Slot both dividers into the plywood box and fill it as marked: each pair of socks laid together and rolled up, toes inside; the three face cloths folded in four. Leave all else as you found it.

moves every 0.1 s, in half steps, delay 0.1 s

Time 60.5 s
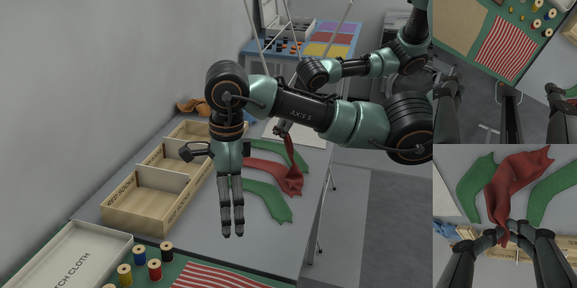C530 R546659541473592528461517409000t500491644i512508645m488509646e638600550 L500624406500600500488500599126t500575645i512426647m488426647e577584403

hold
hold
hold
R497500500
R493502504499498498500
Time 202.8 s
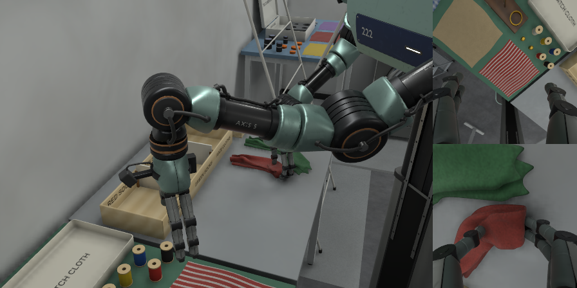C530 R549697547496599510532511406062t500460645i512539647m488539647e608589566 L476624392500600500467500594126t500575645i512426647m488426647e553584405

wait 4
R503500500
hold
hold
Rt500501500
R504498499503500500500
R503498497t500504500i500497500m500497500
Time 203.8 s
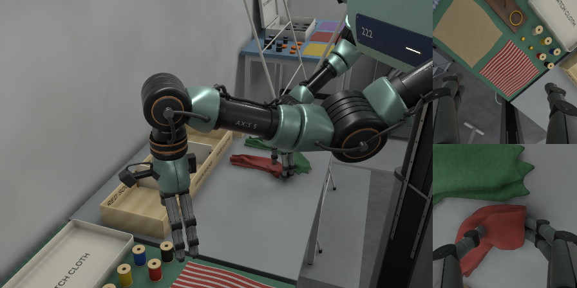C530 R549697547496599511532512406062t500460645i512539647m488539647e608589566 L476624392500600500467500594126t500575645i512426647m488426647e553584405

R503498495504500502500t500507499i500494499m500494499
R503498495505500503500t500510499i500492499m500492499
R502498493504500502500t500509499i500492499m500492499
R502496493504500502500t500508499i500493500m500493500
R505498493504500502500t500506499i500493500m500493500
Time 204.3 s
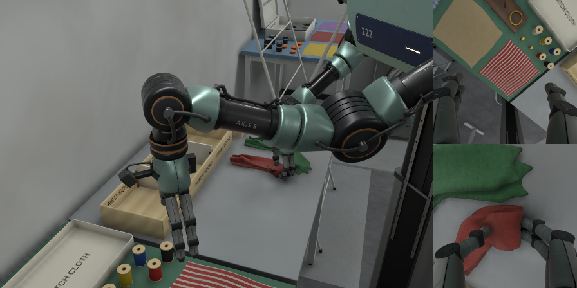C530 R549697546495599515532515406043t500471645i512530646m488531646e610590563 L477624392500600500467500594126t500575645i512426647m488426647e553584405

R505498493504500502500t500505500
R505498493504500502500i500496500m500496500
R504498492
R503498495503500500500
R502498496t500499500i500500501
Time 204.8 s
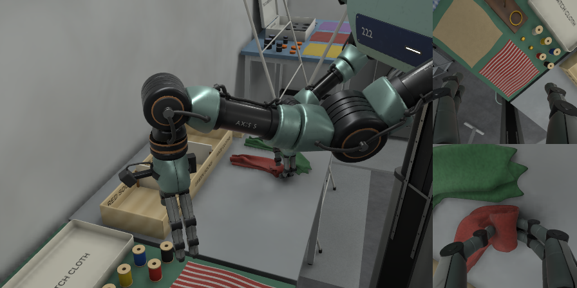C530 R550697544494598518532519407031t500476644i512524646m488524646e612592560 L476624392500600500467500594126t500575645i512426647m488426647e553584405

Rt500497501i500502501m500502501
Rt500495501i500503501m500503501
Ri500503500
Rm500502500
hold
R503498497501500502500t500501500i500499500m500499500
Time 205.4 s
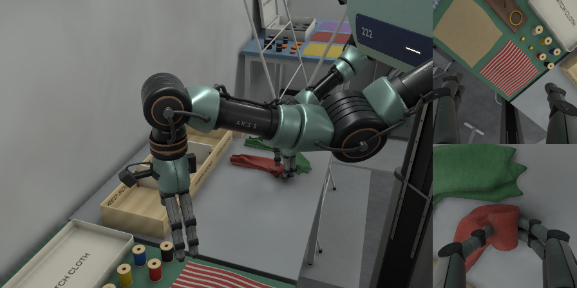C530 R550697544494598518532519407038t500472645i512527647m488527647e613592559 L476624392500600500467500594126t500575645i512426647m488426647e553584405

Rt500504499i500497499m500496499
Rt500507499i500494499m500494499
Rt500508498i500493499m500493499
R503500500503500500500t500507498i500494499m500494499
Rt500506499i500494499m500494499
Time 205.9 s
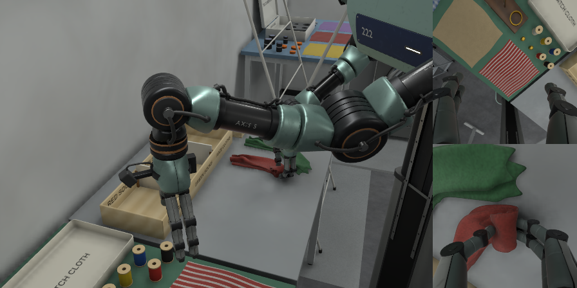C530 R550696544493598519532520407028t500478644i512522646m488522646e613592559 L476624392500600500467500594126t500575645i512426647m488426647e553584405

Rt500505499m500495499
R501496502496500498500i500496500
R500496503490500498500t500503500i500496500m500496500
R500494503485500494500
R501494504481500493500i500499500m500499500
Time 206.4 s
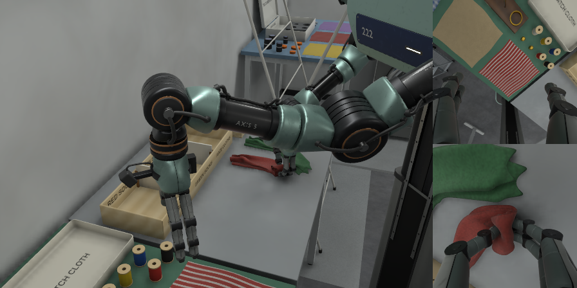C530 R550696544494598517532518407014t500484643i512516645m488515645e612591560 L477624392500600500467500594126t500575645i512426647m488426647e553584405

R501494504476500494500t500499501i500501500m500501500
R501494504475500492500t500496502i500503501m500504501
R501494504472500492500t500494502i500505501m500505501
R501492504471500490500i500504501m500504501
R501492504471500490500
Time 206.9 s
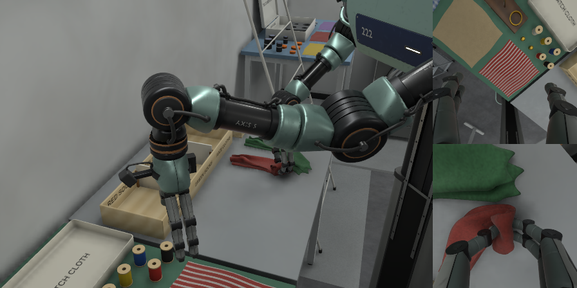C530 R550695545501600495532495405018t500482645i512517646m488517646e603584573 L476624392500600500467500594126t500575645i512426647m488426647e553584405

R501494504471500490500
R501494504471500490500
R499494506471500490500
R499494506472500492500
R499494506472500492500
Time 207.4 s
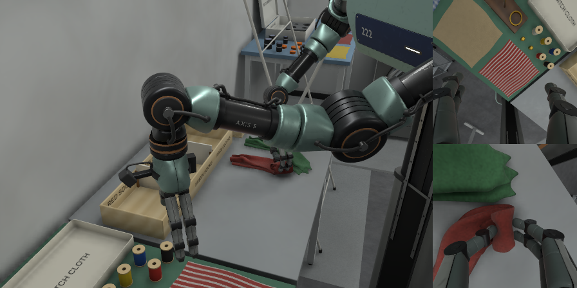C530 R550694546511595469531467411023t500479645i512520646m488519646e594579580 L476624392500600500467500594126t500575645i512426647m488426647e553584405

R499494506474500490500
R498496504474500490500
R500496503479500494500
R501496502486500496500
hold
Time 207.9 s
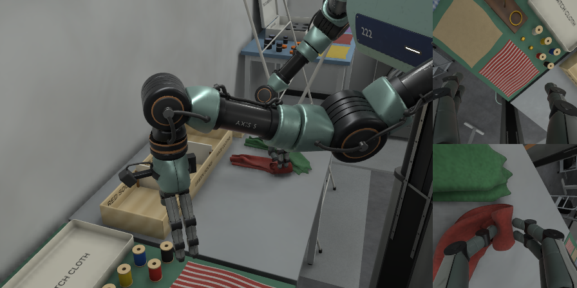C530 R549693547518584448527445421023t500479645i512520646m488519646e589582579 L476624392500600500467500594126t500575645i512426647m488426647e553584405

hold
hold
hold
R503498500
R501498502
R499496506501500502500
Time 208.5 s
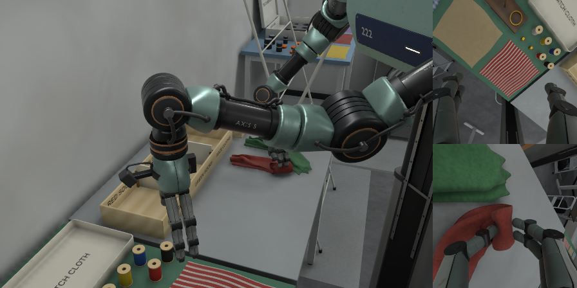C530 R549693547519582446527443422023t500479645i512520646m488519646e588583579 L476624392500600500467500594126t500575645i512426647m488426647e553584405

R499496508504498502500t500499500m500501500
R500496510
R499496508504498502500
R498496510504496502500
R498496510505496503500
